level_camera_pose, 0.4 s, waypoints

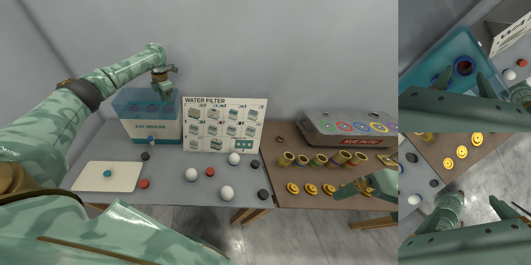R 421 369 86, 0 100 0, 91 0 -41, 110. L -162 389 554, 1 100 0, 61 0 -79, 57. Base. Head 24 48. Camera 640, 0 74 67, 100 0 0
R605592271500600500591500459110 L459597388501600500561500421057 B500500500 E500500

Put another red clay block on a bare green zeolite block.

L463567386501600500561500421057
